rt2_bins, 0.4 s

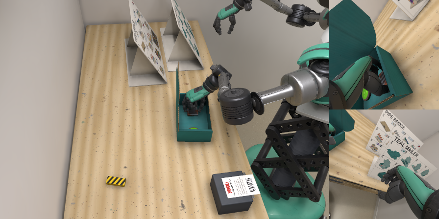R 513 -112 211, -10 -6 -99, 88 46 -11, 28, tips 15 25 124, 21 68 125, 4 68 125, -13 69 122, -28 71 110. L 457 257 18, -10 16 -98, -83 -56 0, 30, tips 16 -17 124, 15 -78 125, 6 -45 63, -10 -43 56, -22 -42 51. Base. Camera 63 1103 1001, 37 -57 -73, -83 -56 2

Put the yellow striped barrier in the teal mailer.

0 128 128 128 128 128 128 181 128 128 128 128 128 128 128 128 128 128 128 128 128 128 128 127 127 178 128 128 128 150 128 133 128 128 124 128 128 129 133 128 129 133 128 129 131 128 128 128
